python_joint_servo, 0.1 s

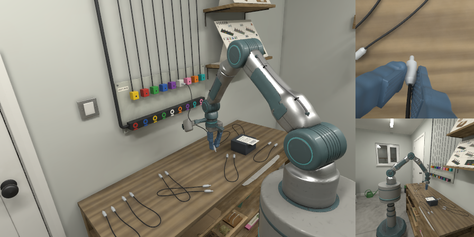R joints 22 45 98 0 38 4, 563 -218 111, -1 0 -100, 45 90 0, 12. Torso joints 247. Base. Camera -93 688 716, 67 -66 -35, -72 -68 -9
arm.servo_j([0.390, 0.780, 1.704, 0.005, 0.661, 0.069])
arm.gripper.move(0.012)
torso.move(0.247)
base.move(0.000, 0.000, 0.000)

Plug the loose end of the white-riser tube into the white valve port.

arm.servo_j([0.382, 0.637, 1.935, -0.024, 0.411, 0.067])
arm.gripper.move(0.000)
